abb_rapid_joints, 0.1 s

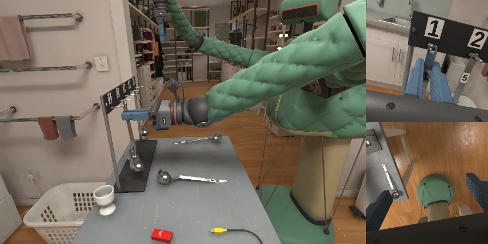R joints 107 27 -71 91 -73 115 -110, 739 -43 445, 0 0 -100, 0 -100 0, 110. L joints -26 118 6 122 -22 -48 -45, 801 499 236, 100 3 0, 3 -100 0, 11. Torso joints 547. Camera 636 1018 405, 2 -94 -35, -100 -1 -4
T_ROB_R: MoveAbsJ [107.2,26.8,-71.3,90.6,-73.1,115.3,-109.8], vmax, fine, tool0;
T_ROB_R: g_MoveTo 110.0;
T_ROB_L: MoveAbsJ [-25.7,117.9,6.4,121.8,-21.7,-47.7,-45.5], vmax, fine, tool0;
T_ROB_L: g_MoveTo 10.9;
Set_torso [546.8];

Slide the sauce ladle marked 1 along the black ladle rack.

T_ROB_L: MoveAbsJ [-27.8,118.7,8.2,120.3,-21.8,-47.6,-44.6], vmax, fine, tool0;
T_ROB_L: g_MoveTo 0.0;
